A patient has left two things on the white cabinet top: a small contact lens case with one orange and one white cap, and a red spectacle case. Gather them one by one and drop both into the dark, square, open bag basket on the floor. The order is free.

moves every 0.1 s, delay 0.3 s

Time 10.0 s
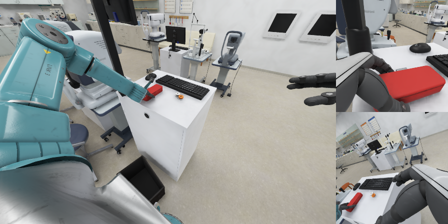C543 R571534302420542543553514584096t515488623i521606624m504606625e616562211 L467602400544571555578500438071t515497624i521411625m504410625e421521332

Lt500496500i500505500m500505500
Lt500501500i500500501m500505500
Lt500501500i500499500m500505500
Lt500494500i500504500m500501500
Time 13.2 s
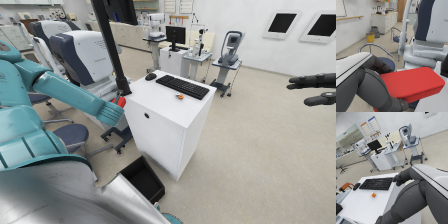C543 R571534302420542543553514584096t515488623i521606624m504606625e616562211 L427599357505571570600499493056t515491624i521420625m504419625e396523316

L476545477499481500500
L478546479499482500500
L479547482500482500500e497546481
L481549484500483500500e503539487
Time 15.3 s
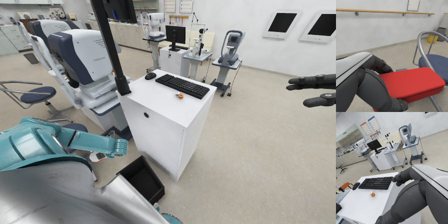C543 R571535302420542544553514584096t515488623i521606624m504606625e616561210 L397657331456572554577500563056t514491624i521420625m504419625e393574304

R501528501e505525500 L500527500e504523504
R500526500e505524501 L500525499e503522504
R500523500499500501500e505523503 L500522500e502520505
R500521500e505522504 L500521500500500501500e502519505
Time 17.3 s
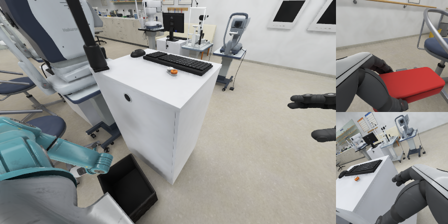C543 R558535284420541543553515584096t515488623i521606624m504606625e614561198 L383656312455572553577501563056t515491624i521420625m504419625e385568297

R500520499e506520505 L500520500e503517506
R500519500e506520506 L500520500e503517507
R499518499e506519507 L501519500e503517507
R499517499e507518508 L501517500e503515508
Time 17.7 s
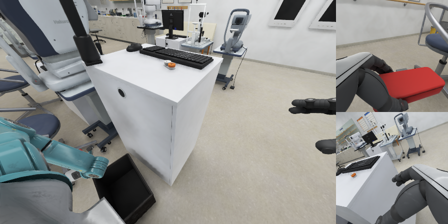C543 R555534279420541543553515583096t515488623i521606624m504606625e614560196 L380656308455572553577501563056t515491624i521420625m504419625e383566295

R499513499501500499500e507516510 L500514500501500499500e502511509
R500508499e505511507 L500509501e502507506
R499503499 L500504500
R499500499 L500501500
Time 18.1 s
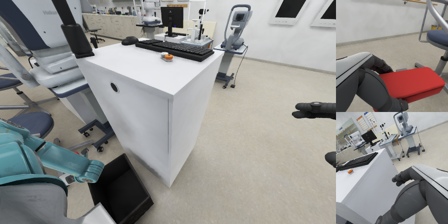C543 R552533275420541543553515584096t515488623i521606624m504606625e614560195 L378654304455572553577501563056t515491624i521420625m504419625e382565294

hold
hold
L500501500
hold
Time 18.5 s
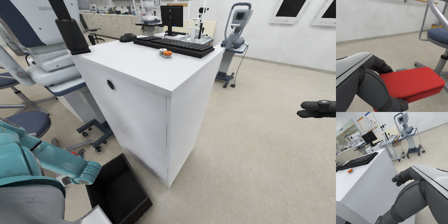C543 R550530273420542544553513584096t515488623i521606624m504606625e614559195 L377653302456572554577500563056t515491624i521420625m504419625e381563294

L503503500
L511509498500498500500
L521517495499496499500
L531526493499495498500
L537532492499494498500e519543489
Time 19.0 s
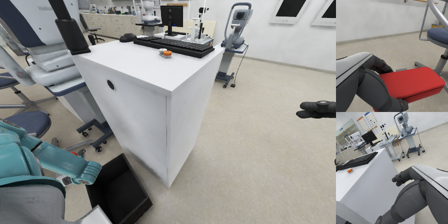C543 R550531273420542544553514584096t515488623i521606624m504606625e613559195 L377653302456572554577500563056t515491624i521420625m504419625e381563294

L538535491498492498500e527542498
L537537492498492498500e532537505
L535539492498492497500e535533507
L533541494498492497500e536531503
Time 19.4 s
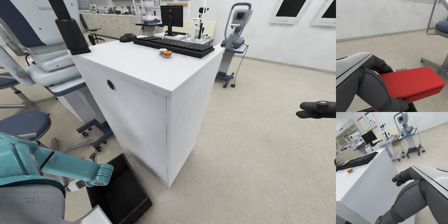C543 R550531273420542544553514584096t515488623i521606624m504606625e613559195 L388663300453573550572499569056t515491624i521420625m504419625e386578289

L529543495498491497500
L526545494498492497500
L522547495498492497500
L517547496498492498500
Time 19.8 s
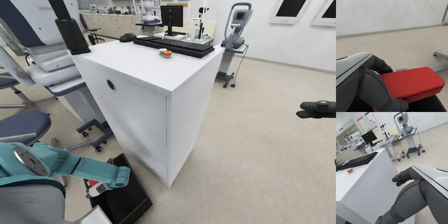C543 R550531273420542544553514584096t515488623i521606624m504606625e613559195 L402678296451576543565499576056t515491624i521420625m504419625e400593290

L511544498499493498500
L506538499499495498500
L502530500499497499500
L500521500499498499500
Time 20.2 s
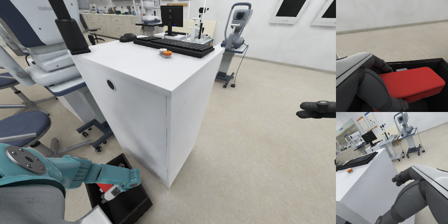C543 R550531273420542544553514584096t515488623i521606624m504606625e613559195 L413700294448579533554500584056t515491624i521420625m504419625e418605286

hold
L498502500
hold
hold
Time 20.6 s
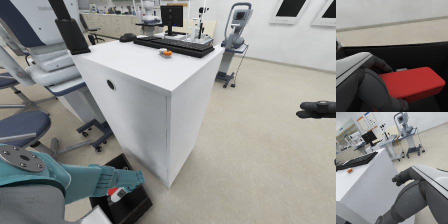C543 R550531273420542544553514584096t515488623i521606624m504606625e613559195 L415713293448581529549500587056t515491624i521420625m504419625e438611282

L499498500t502474496i500517497m500508499
L499497500t501488499i500508499m500504499
L500495500t500501500i500499500m500499500
L500493500t500501500
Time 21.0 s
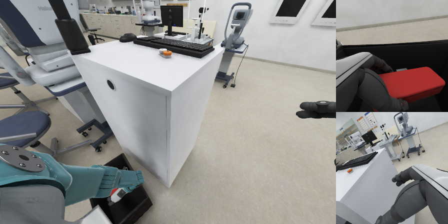C543 R550531273420542544553514584096t515488623i521606624m504606625e613559195 L415714293449581528549500587056t515491624i521420625m504419625e439611281

L500485500501499501500t500501500i500498500m500498500
L499476500501499502500t500501500i500498500m500498500
L499465501502500504500t500503500i500496500m500496500
L499456502503500505500t500508500i500491500m500491500
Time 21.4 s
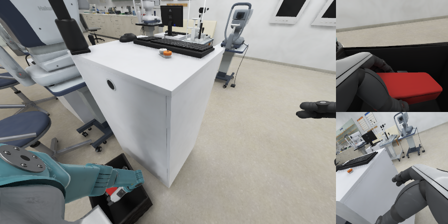C543 R550531273420542544553514584096t515488623i521606624m504606625e613559195 L414711293448581529549500587060t515493624i521418625m504418625e434611283

L499452505503500506500t500511500i500486500m500486500
L498453508503500506500t500514499i500485500m500484500e474480517
L497458509502500505500t501512498i500489499m500486500e481480519
L496464509502499505500i500493499m500491500e486481520
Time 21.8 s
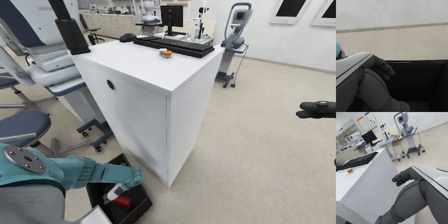C543 R550531273420541544553514584096t515488623i521606624m504606625e613559195 L414698294445577531548500587068t515496624i521413625m504413625e419605287

L497472507502499504500i500495499e491485516
L498479506t500501500e494488512
L498489504e497493507
L499496502500500501500
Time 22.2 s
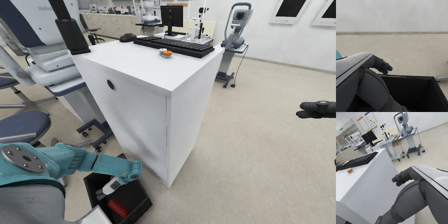C543 R550531273420542544553514584096t515488623i521606624m504606625e613559195 L413680297440572534549500587096t515511623i521397625m504395625e409597294

hold
hold
hold
hold
